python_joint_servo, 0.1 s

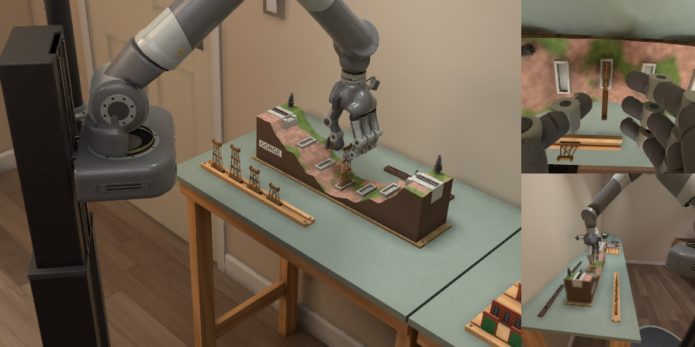R joints 0 41 26 99 -38 53 77, 596 189 136, 1 -1 -100, 59 -80 1, 32, tips 0 -30 176, 30 27 178, 0 25 178, -30 26 178. Torso joints 883. Base. Camera 170 -1390 1048, 11 84 -52, 99 -12 1
arm.servo_j([-0.007, 0.707, 0.445, 1.725, -0.658, 0.933, 1.336])
arm.gripper.move(0.032)
arm.move_thumb(0.000, -0.030, 0.176)
arm.move_index(0.030, 0.027, 0.178)
arm.move_middle(0.000, 0.025, 0.178)
arm.move_ring(-0.030, 0.026, 0.178)
torso.move(0.883)
base.move(0.000, 0.000, 0.000)

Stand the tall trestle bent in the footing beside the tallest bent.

arm.move_thumb(0.000, -0.029, 0.176)
arm.move_middle(0.000, 0.026, 0.178)
arm.move_ring(-0.030, 0.027, 0.178)
